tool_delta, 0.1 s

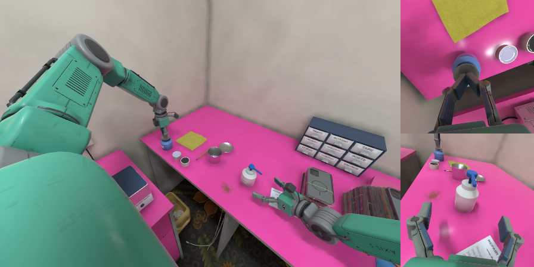R 271 542 353, -47 34 81, 86 0 50, 116. L -208 516 668, 0 100 0, 58 0 -82, 0. Base. Head 43 36. Camera 606, 0 60 80, 100 0 0

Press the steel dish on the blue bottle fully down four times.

R500500500 L499500504500500500501 B500500500
